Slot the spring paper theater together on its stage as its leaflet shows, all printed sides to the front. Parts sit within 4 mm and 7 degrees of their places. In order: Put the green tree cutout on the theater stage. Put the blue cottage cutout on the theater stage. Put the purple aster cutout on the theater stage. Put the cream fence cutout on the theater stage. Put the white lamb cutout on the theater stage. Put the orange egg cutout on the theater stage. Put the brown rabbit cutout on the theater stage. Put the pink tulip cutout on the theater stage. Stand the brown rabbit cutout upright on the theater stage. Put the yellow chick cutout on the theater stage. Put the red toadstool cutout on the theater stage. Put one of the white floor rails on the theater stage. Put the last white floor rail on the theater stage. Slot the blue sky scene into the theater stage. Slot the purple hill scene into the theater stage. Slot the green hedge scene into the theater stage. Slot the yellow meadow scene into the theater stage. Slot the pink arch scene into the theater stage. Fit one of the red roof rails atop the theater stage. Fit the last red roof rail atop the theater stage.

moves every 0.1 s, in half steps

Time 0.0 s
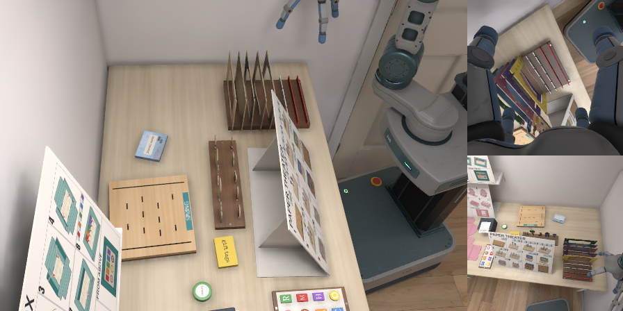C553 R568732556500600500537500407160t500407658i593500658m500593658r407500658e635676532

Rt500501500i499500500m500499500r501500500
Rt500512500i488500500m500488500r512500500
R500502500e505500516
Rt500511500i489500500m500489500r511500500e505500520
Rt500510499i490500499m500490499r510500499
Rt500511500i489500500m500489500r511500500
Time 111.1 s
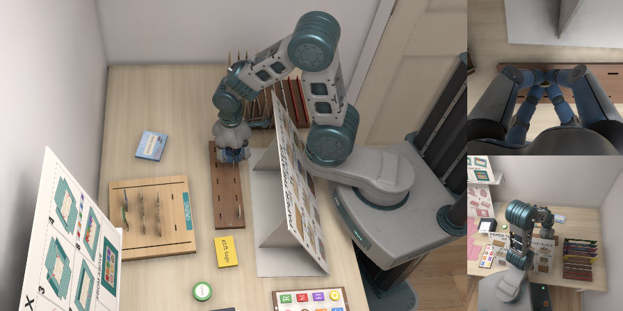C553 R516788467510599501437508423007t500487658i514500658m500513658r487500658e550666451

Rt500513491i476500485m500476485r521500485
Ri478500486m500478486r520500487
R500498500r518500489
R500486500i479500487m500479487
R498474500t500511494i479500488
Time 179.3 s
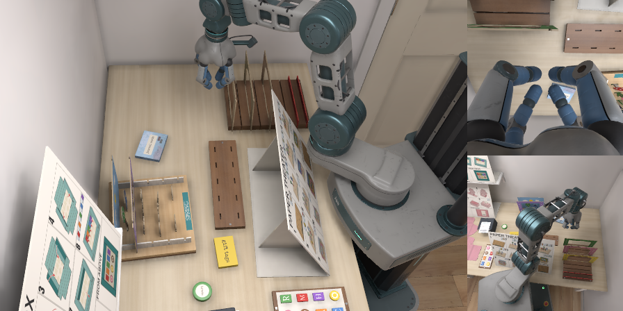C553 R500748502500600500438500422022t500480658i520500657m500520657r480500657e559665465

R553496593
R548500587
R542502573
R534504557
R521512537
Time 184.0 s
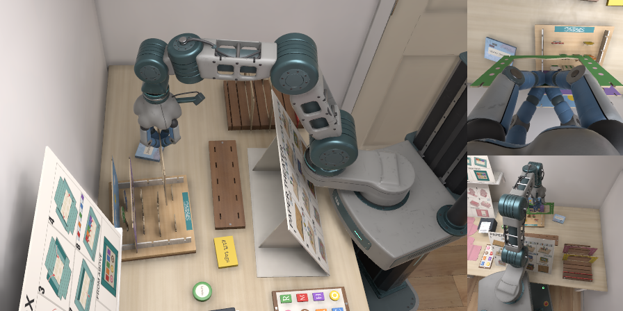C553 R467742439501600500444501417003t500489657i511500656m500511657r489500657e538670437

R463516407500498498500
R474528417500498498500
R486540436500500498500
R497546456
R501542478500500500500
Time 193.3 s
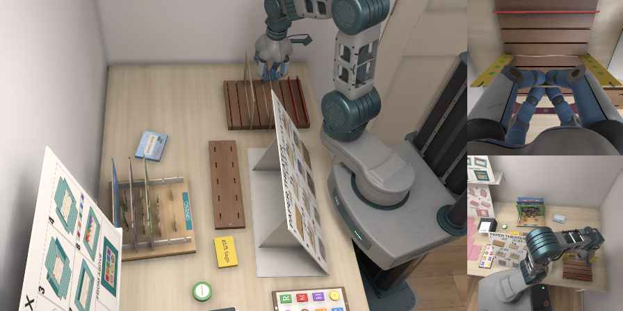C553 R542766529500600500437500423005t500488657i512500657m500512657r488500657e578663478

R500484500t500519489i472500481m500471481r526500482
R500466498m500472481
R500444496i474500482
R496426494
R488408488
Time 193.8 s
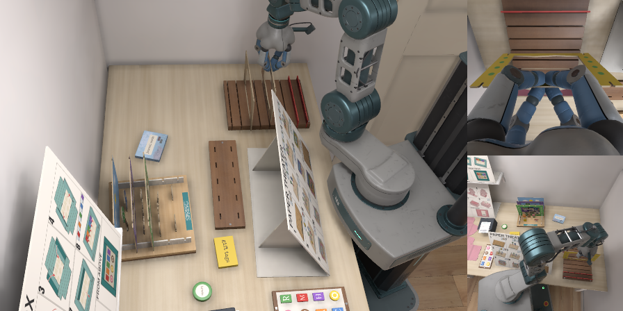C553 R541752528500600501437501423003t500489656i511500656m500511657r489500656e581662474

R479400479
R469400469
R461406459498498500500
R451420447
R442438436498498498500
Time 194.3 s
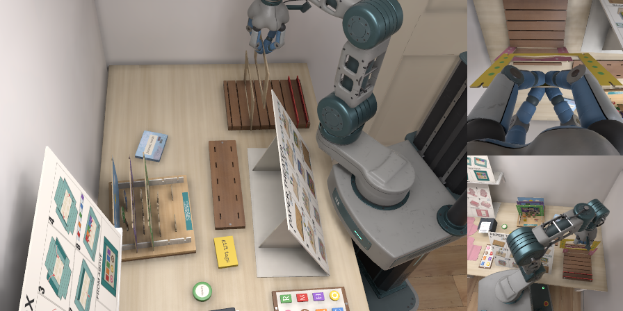C553 R532728518500600501437500422003t500489656i511500656m500511657r489500656e582661465

R436462422498496498500
R432484414
R433500410500496500500
R435508408500496500500
R437514408
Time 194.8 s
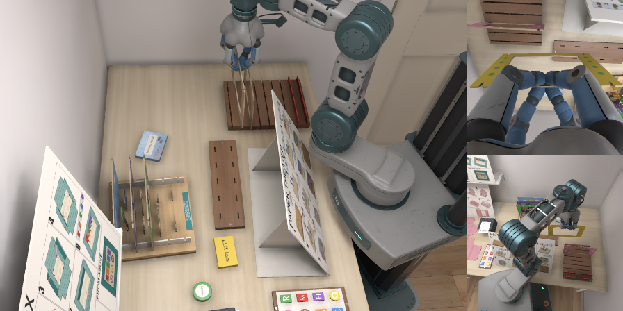C553 R514726494500600501440501420003t500489656i511500656m500511657r489500656e576661457

R437516408498496500500
R439518408
R441520406500496502500
R441524406
R443524406500496500500
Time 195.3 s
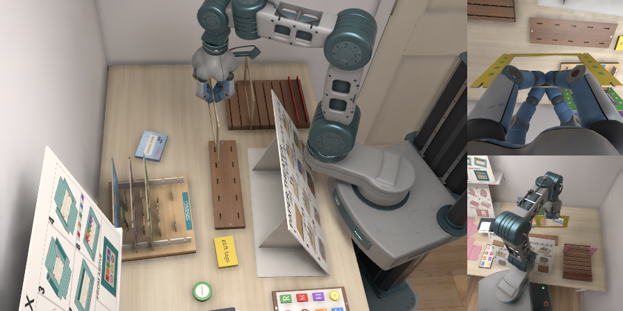C553 R498732469500600501442501418003t500489656i511500656m500511657r489500656e568661449

R443526408
R443526408498498502500
R445528407498498502500
R445528407
R445532405500498502500
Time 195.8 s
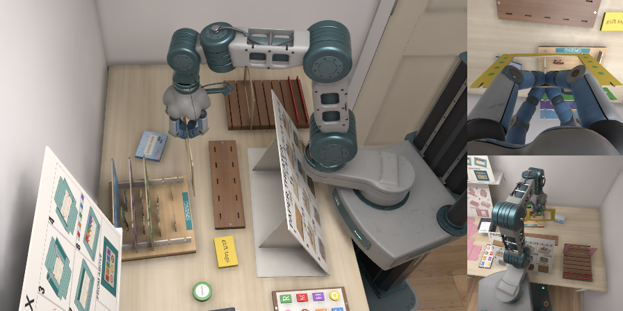C553 R483739444500600500444500417003t500489656i511500656m500511657r489500656e555663441

R449534405
R453534409500498504500
R460536417498498504500
R470540433498500504500
R481540451500500504500
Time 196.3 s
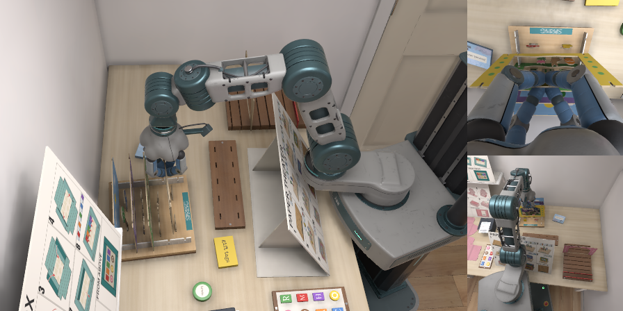C553 R472749423499600500444499417003t500489656i511500656m500511657r489500656e544667431

R489536472
R498528488t500517490i475500483r526500482
R500516498
hold
hold
hold
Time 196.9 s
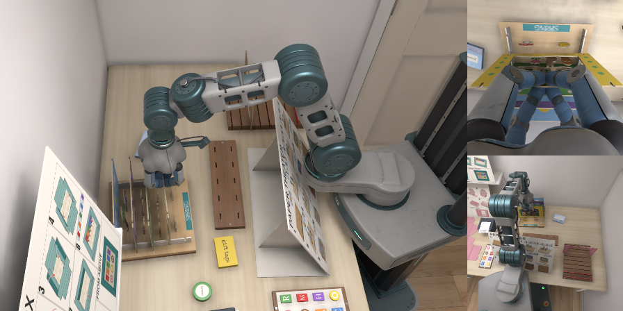C553 R472754420497600500445499417003t500489656i511500656m500511657r489500656e542668429

hold
R500502502500504500500
R500504502500506500500
R500506500
R502506500
R502508500
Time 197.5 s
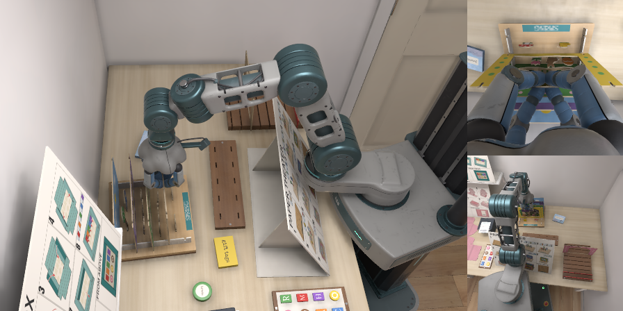C553 R472756421498600500442499418003t500489656i511500656m500511657r489500656e542668429

R500508500
R498508500
R500510500
R500510498
R500508498
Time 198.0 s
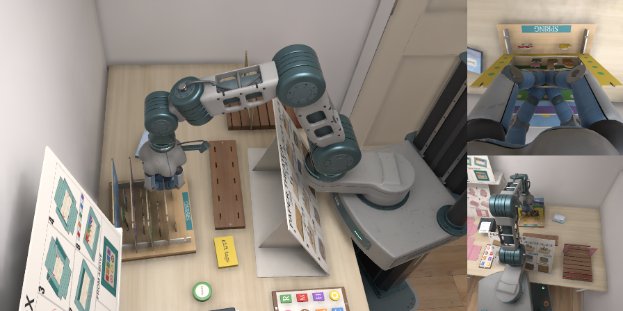C553 R472758421498600500442499418003t500489656i511500656m500511657r489500656e541669429

R500508498
R500506500
R500506500
R500508502
R500510502498500500500
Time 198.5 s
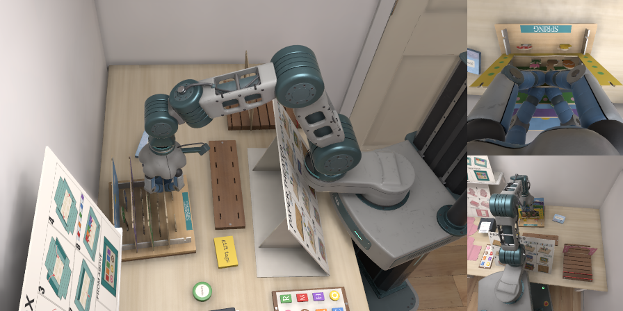C553 R471760420497600500443499418003t500489656i511500656m500511657r489500656e540669429

R500510502
R500508502
R500508502
hold
hold
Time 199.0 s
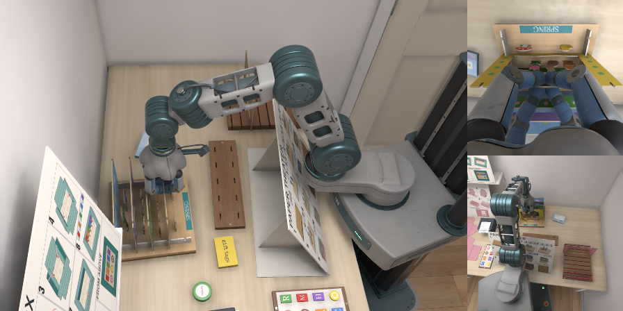C553 R472762421497600499443498418003t500489656i511500656m500511657r489500656e540670429

R500498500t500513493i480500488m500478486r520500487
R500496500t500504498i493500496m500492496r507500496
Rt500499500i501500500m500501500r499500500
Rt500497500i503500500m500503500r497500500
Rt500495500i505500500m500505500r495500500
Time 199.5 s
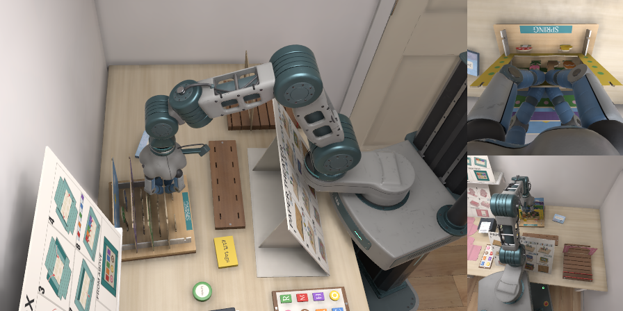C553 R472762421497600499443498418009t500486657i514500657m500514657r486500657e540670429

Rt500489500i511500500m500511500r489500500
Rt500488500i512500500m500512499r488500500
Rt500493501i507500501m500508500r493500501
R500498500t500499500m500503500
R500482500i499500501m500499501r501500501
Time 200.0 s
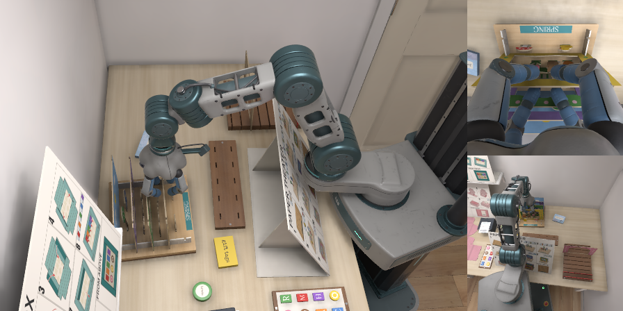C553 R472761421498600499443498418030t500476657i524500658m500525657r476500657e540669429

R502466502t500501500i499500500r501500500
R504460508m500499500
R511464520500500498500t500503501i497500500m500497500r503500500
R521476541t500504498i492500497m500492497r508500497
R532486561500502496500t500503500i497500500m500497500r503500500
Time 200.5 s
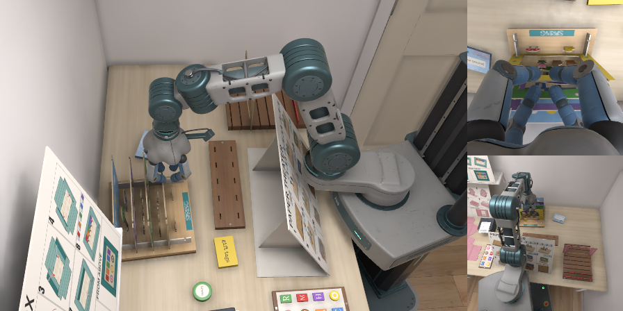C553 R475753427498600500442499418021t500480657i520500657m500520657r480500657e544667432

R542490579t500506497i490500496m500490496r510500496
R546492589t500498501i502500501m500502501r498500501
R549492595502502498500t500499501
R551492595
R551494595500502498500
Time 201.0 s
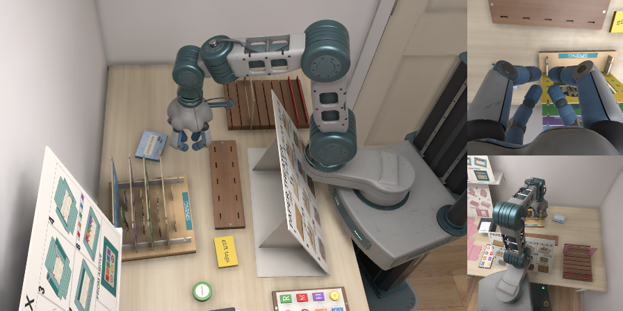C553 R488751451499600500441500419021t500479658i520500657m500520657r480500657e555663442

R551494597500502498500
R551494597
R551496595500504500500
R551496595
R551494595
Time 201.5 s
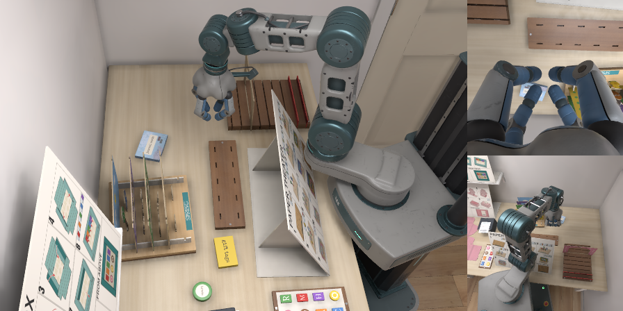C553 R501749476499600499439499421022t500480658i520500657m500520657r480500657e565662451

R549494595502502498500
R549494595
R551496595500502500500
R551496595500504500500
R551496597
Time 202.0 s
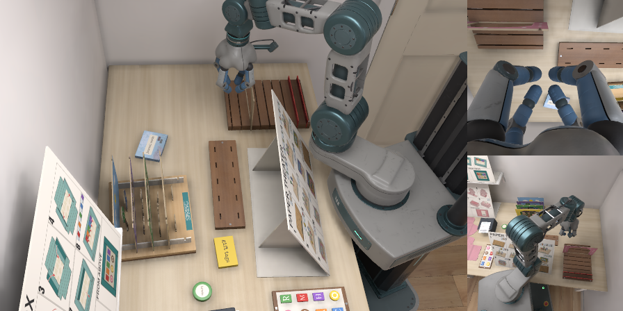C553 R515748502500600499438499422022t500480658i520500657m500520657r480500657e571661461

R549496595
R547498591
R544500583
R538500571
R532504557
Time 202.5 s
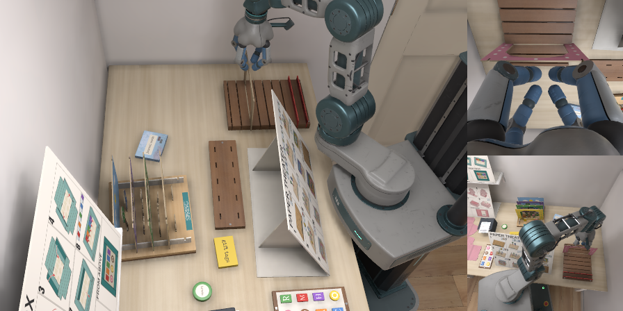C553 R525748522500600499438499422022t500480658i520500657m500520657r480500657e573662472

R519514535
R509520518
R502514506
hold
hold
hold
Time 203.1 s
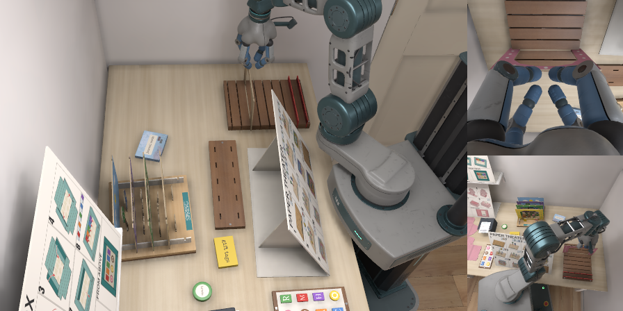C553 R528751527500600500437500422022t500480658i520500657m500520657r480500657e573663476

R498520498
R498540498
R496548500500502500500
R496546500
R498542498
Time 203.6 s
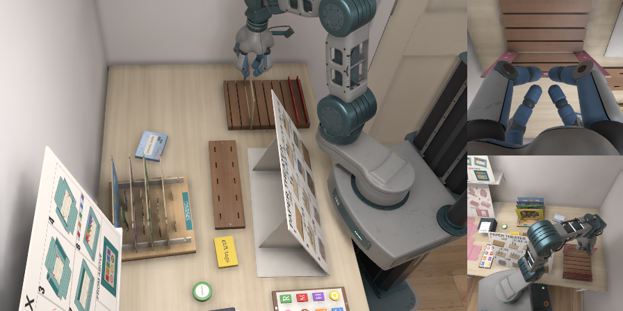C553 R527760527500600500437500423022t500480658i520500657m500520657r480500657e570664478

R498536500t500505500i496500500m500496500r504500500
R500524500
R500512500t500505500i496500500m500495500r504500500
R500504500t500506500i496500500m500495500r504500500
Rt500505500i496500500m500495500r504500500
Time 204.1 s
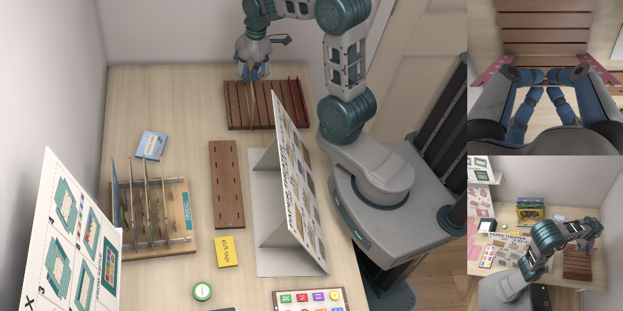C553 R527766527500600500437500423011t500485658i516500657m500516657r484500657e569665480

Ri496500500m500495500r504500500
Rt500500499i495500500m500501500r505500500
Ri498500500m500501499r499500500
Rt500510495i490500494m500488493r510500494
R500498498t500517491i480500487m500477487r521500487
R500486500t500521488i473500481m500470481r529500481
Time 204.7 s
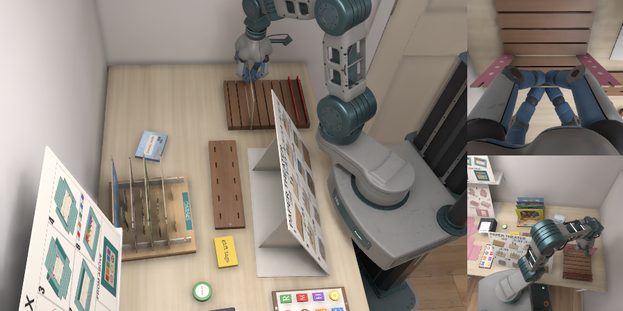C553 R527766527500600500437500423006t500488657i512500657m500513657r487500657e569665480

R498470496
R494466484
R487470468m500473482r526500482e511494478
R476478445
R468484427500498500500
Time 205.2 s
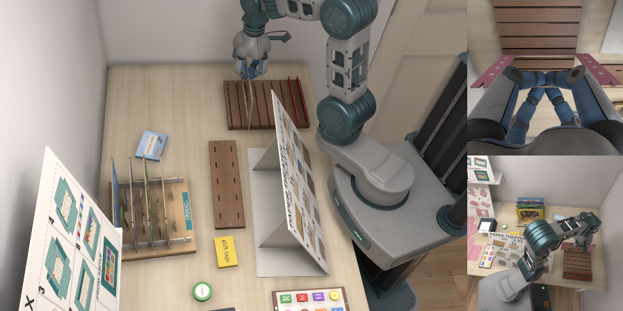C553 R525759523500600500437500423003t500489657i511500656m500511656r488500656e571663474

R459488409
R457488401500496500500
R457490399
R455492397498496498500
R453492397498496498500
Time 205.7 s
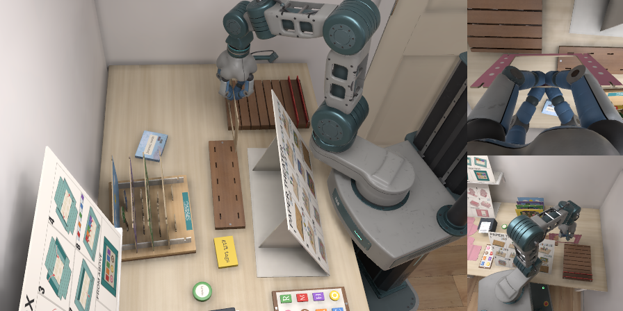C553 R513756495500600500439500421003t500490657i511500656m500511656r488500656e570662460

R455492399500496500500
R457490399500496500500
R455492397498496500500
R455492397498496500500
R455492399
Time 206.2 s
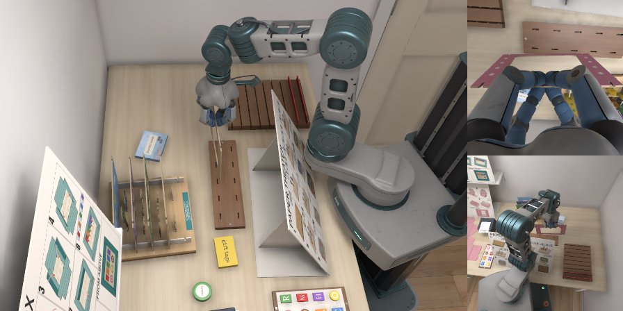C553 R501754468500600500442500419003t500490657i511500656m500511656r488500656e565662449

R455490399500496500500
R455492399
R455492397498498502500
R457494399498498502500
R461494405498498504500
